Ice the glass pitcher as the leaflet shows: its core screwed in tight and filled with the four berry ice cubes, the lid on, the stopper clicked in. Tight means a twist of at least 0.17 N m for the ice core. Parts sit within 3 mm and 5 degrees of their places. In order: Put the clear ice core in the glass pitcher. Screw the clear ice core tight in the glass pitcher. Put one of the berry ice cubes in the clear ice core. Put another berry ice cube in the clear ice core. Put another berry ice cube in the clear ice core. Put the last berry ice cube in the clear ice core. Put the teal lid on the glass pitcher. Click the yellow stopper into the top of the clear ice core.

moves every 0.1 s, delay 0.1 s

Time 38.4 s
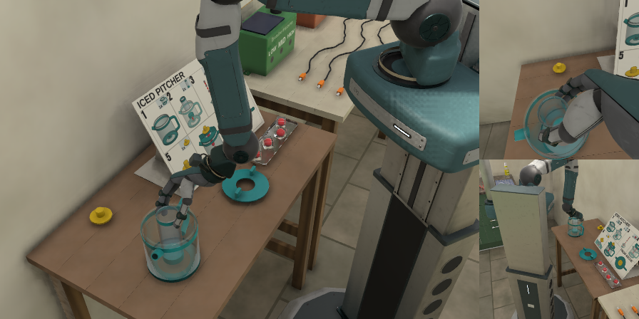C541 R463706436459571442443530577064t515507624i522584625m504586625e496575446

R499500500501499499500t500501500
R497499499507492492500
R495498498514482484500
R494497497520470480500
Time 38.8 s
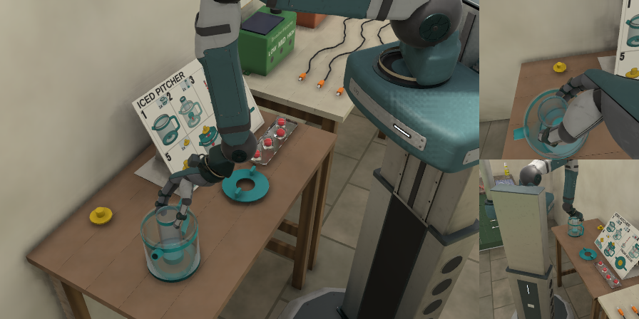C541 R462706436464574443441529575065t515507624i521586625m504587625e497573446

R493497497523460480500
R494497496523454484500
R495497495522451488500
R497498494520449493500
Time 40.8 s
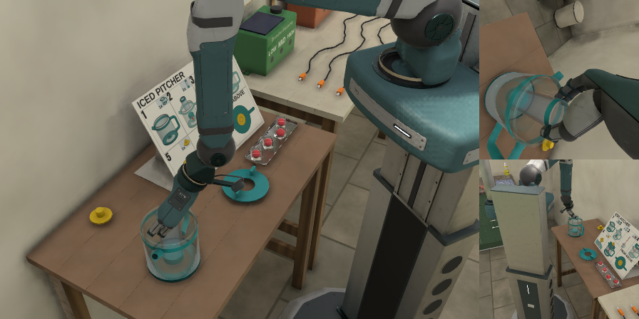C541 R462706434477585548441528424051t515514625i521579625m504580625e500565434

R493497503480550485500t501513499i500489499m500495500
R495498504481551491500
R497499506482551495500t502513498m500496500
R499499506482552498500t502512498i499492499m500497500
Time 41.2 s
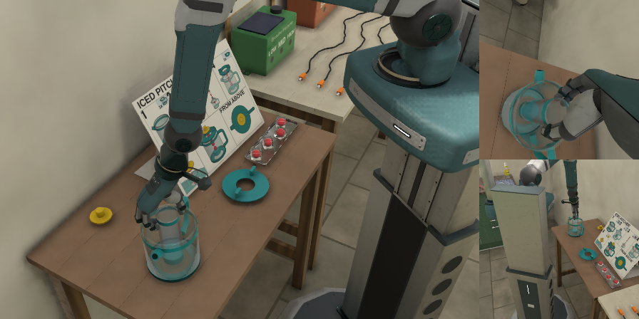C541 R462706435523595519409528469048t515515625i522578625m504578625e500563439

R500500507481552500500t502509499i499494499m500498500
R502500506480551504500t501507499i499495499m500498500
R504501506479550507500t501506499i499496499m500499500
R506501505478548512500
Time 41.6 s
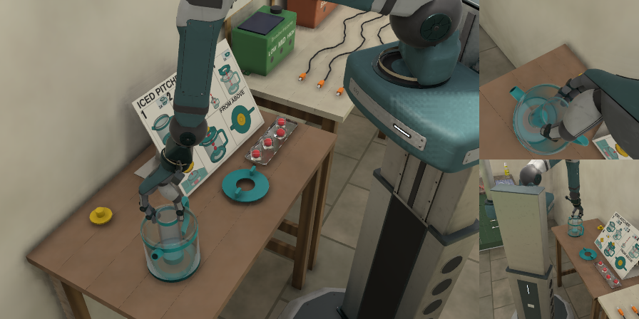C541 R461706436520595475409527532048t515515624i521578625m504578625e500563444

R507502504476544517500t501508499m501498500
R507503503477536520500t502511499i500493500m501496500
R507503502480527520500t502510499i500495500m500497500
R505502500487515514500t501503500i500499500m499499500
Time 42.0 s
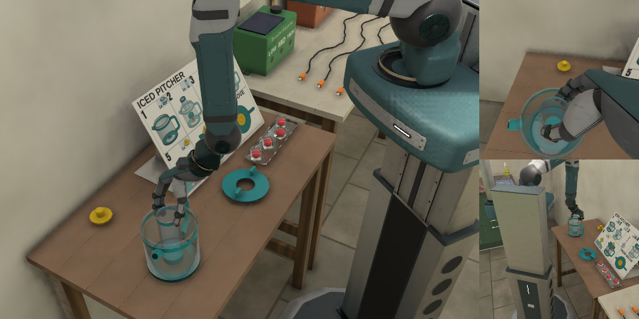C541 R462706436475580446436528572049t514514624i521577625m505579625e498569446

R502501499495505505500t501499500i500502500m499501500
R498499498505493493500t501497500i499504500m499503500
R496498497514482484500t501495500i500506500m500505500
R493497496521470480500t500493500i500507500m500507500
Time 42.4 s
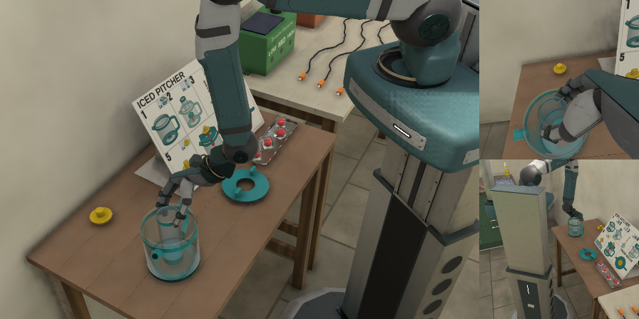C541 R462706437463574443441528575053t515512624i521579626m504581625e497573446

R493497496523461479500t500496500m500504500
R494497495524455483500
R495497495522451488500
R496498494521449493500
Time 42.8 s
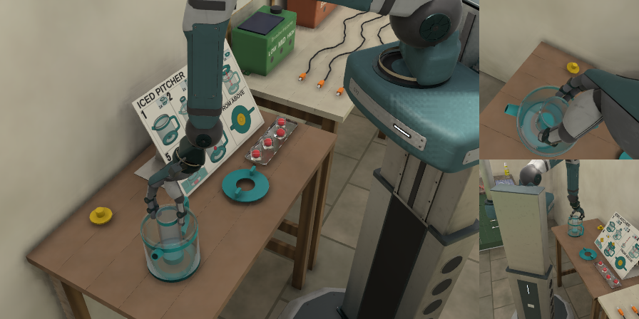C541 R462706436515594469413527540064t515507624i521586626m504586625e500563444

R498499493519448497500
R501500493519448500500
R503500494519449503500
R504501494519449507500
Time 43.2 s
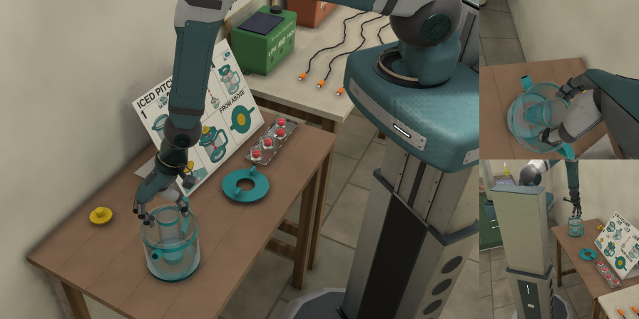C541 R462706435525596513406528478064t515507624i521586626m504586625e500563439

R505501495519450511500
R507502496520452516500
R508503498521456521500t500506500i500496500m500495501
R508504499519464523500
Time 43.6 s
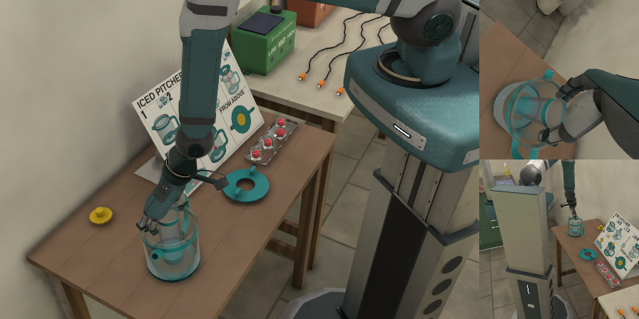C541 R462706435493590543431527433064t515507624i521586626m504586625e500563436

R506503500516474522500i500495500m500495500
R503502500510485515500t500504500i500495500m500495500
Rt500504500i500495500
R498499501495507493500t500502500i500499500m501500500
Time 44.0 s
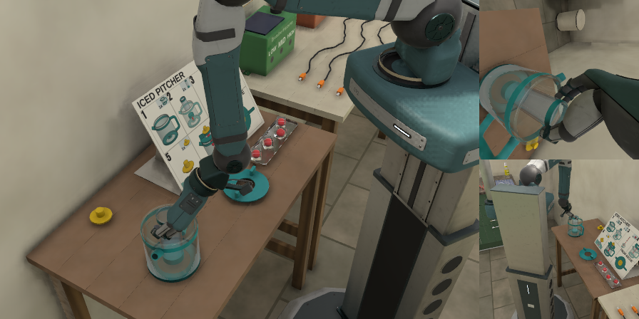C541 R463706434451571550454528416053t515512624i521581626m504580625e498570433

R496497501488518483500t500507499i500496499m500500499
R493497501482530477500t501512499i500493499m500498499
R492497502480539476500t501512499i499492499m500497499
R492497503479546480500t502514498i499490499m500495499
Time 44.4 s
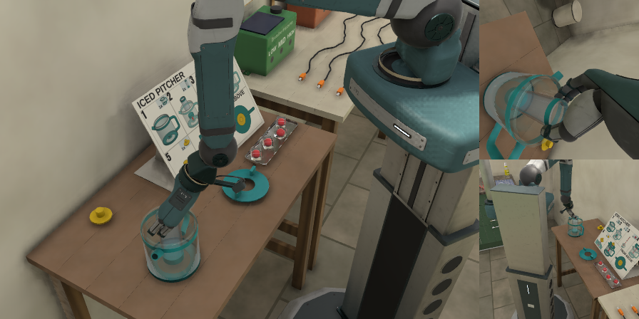C541 R463706435476584548440526424050t514514624i521579625m504578625e500565435

R493497503479549485500
R495498504480551490500m500496500
R497499505481551494500
R498499506481551498500
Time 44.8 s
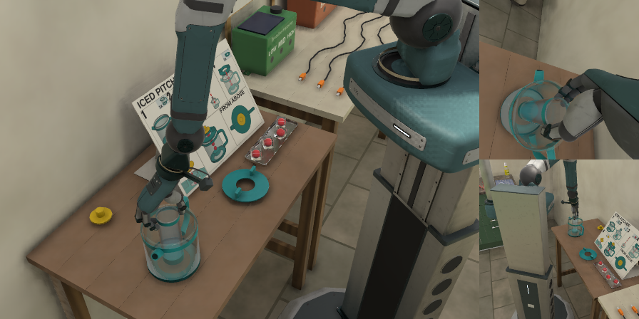C541 R462706435522596519409527469048t515515624i521578625m504577624e500563439

R500499506481552500500
R502500506480551504500t501512499i500493499
R504501506479550508500t501511499
R506502505477548513500t501510499i500494499m500497500
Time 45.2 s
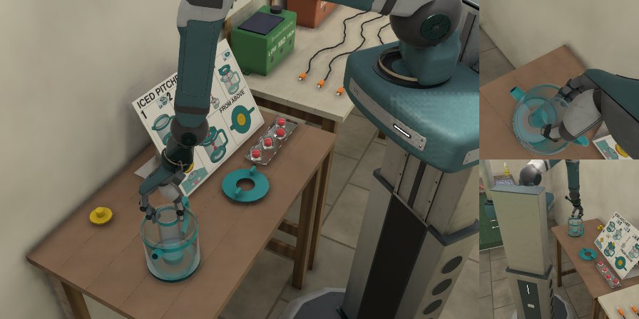C541 R461706436519595475409526531048t515515624i521578625m504577624e500563444

R507503504475544517500t501510499i500496500
R508503502476536520500t501509499i500497500
R507503501480526520500t501507499i500498500m500498500
R505503500487515513500t501502500i500499500m500499500
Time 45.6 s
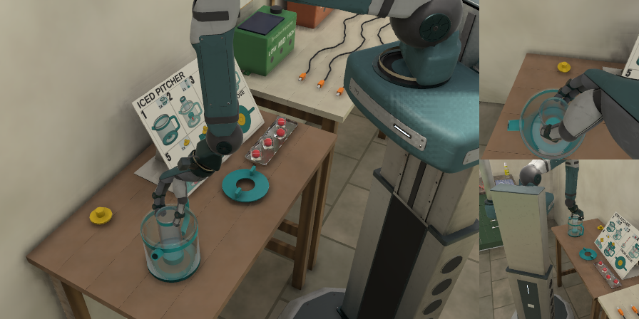C541 R462706436473580446435527572049t515514625i521577625m504578624e497570446

R503502499494506506500t501499500i500501500m500501500
R501501498498502502500t501498500i500504500m500502500
Rt501496500i500505500m500504500
Rt500494500i499509500m500507501
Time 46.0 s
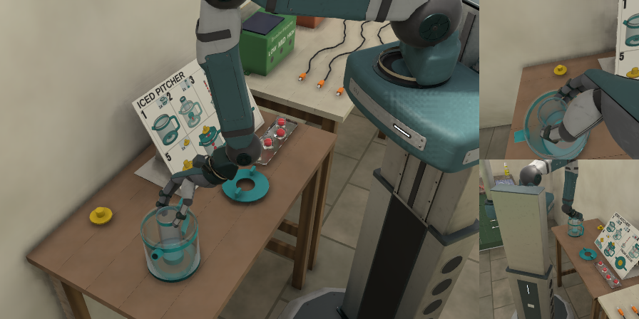C541 R462706437456569442442528577053t515511624i522579626m504581625e496577446

Rt500496500i499506500m500508501
Rm500503500
hold
R499499500504496495500
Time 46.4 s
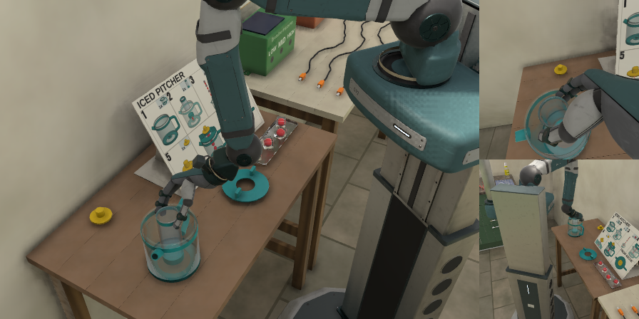C541 R462706436456569442442528577065t515507625i521586626m504588625e496577445

R497498499511487487500
R494497498519476481500
R493497497523465479500
R493497496524458481500
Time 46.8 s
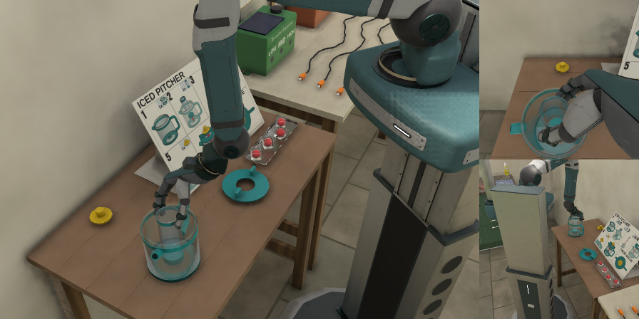C541 R462706436477582447434526570064t515507625i521586626m504587625e498569445

R495497495523453485500
R497498495522450490500
R498498494521449495500
R499499494520448498500
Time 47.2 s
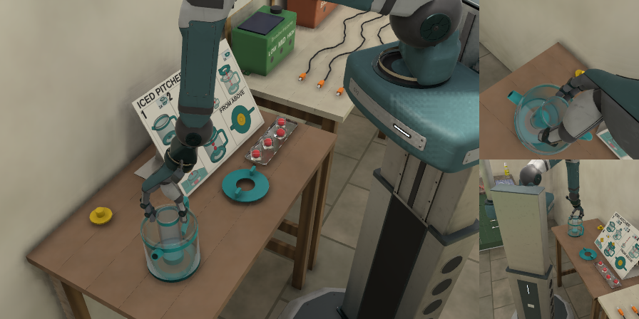C541 R462706436521595479407527526064t515507625i521586626m504587625e500563443

R501500494519448501500
R503501494519449505500
R505501494519450509500
R507502495520451514500
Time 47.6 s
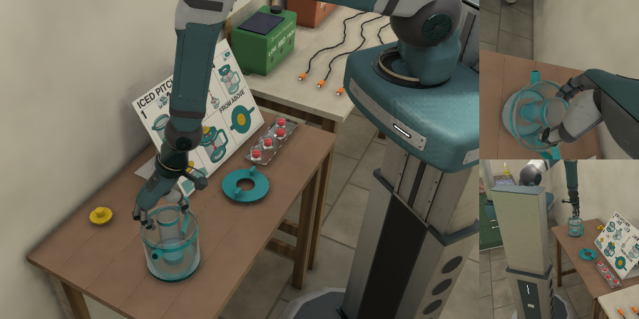C541 R462706435519595524411527463064t515507625i521586626m504587625e500563439

R508503497521453520500
R508503498521460523500t500505500i500496500m500495500
R506503499518469524500
R505503500513480519500t500505500i500496500m500495500
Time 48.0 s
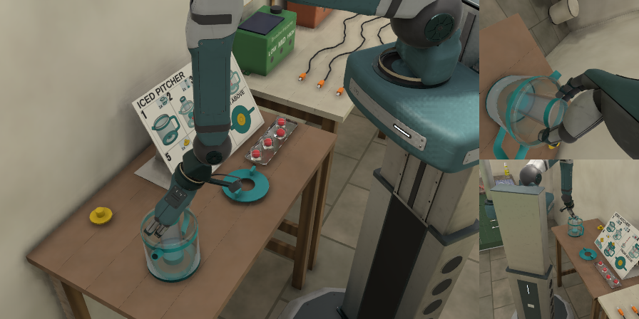C541 R463706434465579549446526420060t515509625i521584626m504584625e499568433

R503502501507490511500t500504500i500495500m500495500
R500500501500501499500t500504500i500495500m500495500
R496498501492512487500t500504500
R494497501485524479500m500501500
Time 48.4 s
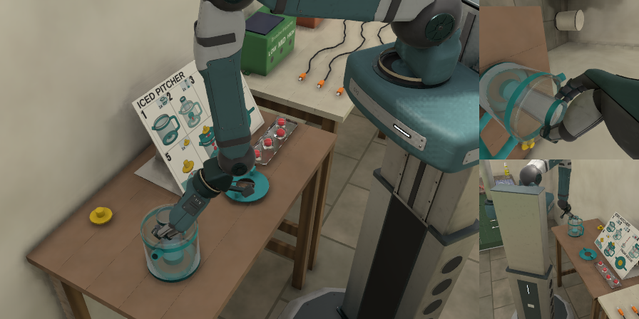C541 R463707434450570550453527416051t515513625i521580626m504579625e498571433

R492496502480535476500t501508499i500494499m500499500
R492497503478543477500t501512498i500492499m500498499
R493497503478548482500
R494497504479550487500t501513499i499489499m500495500
